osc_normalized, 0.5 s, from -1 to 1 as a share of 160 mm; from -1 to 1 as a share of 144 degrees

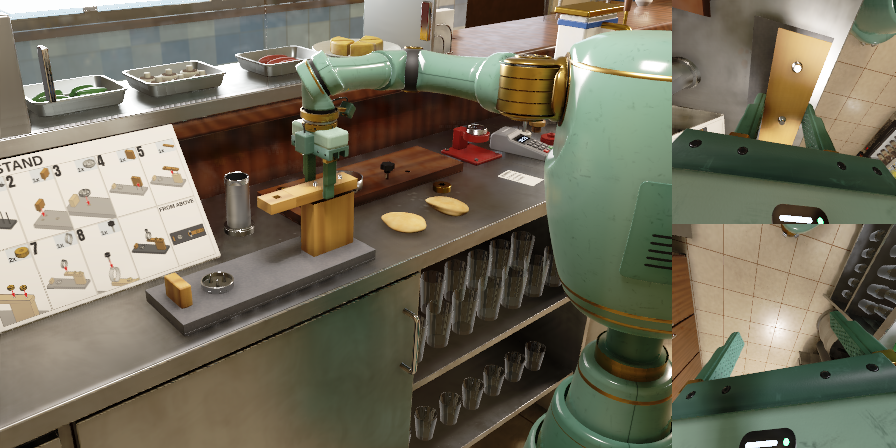R 335 -339 1183, 0 0 -100, 22 98 0, 110. L 27 602 1057, 0 1 -100, -64 -77 -1, 45. Base. Camera -1147 356 1557, 89 16 -43, 18 -98 1

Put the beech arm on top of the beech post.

[0.000, 0.000, 0.000, 0.000, 0.000, 0.000, -1.00, 0.003, -0.001, -0.058, 0.000, 0.000, 0.000, 0.26, 0.000, 0.000, 0.000]
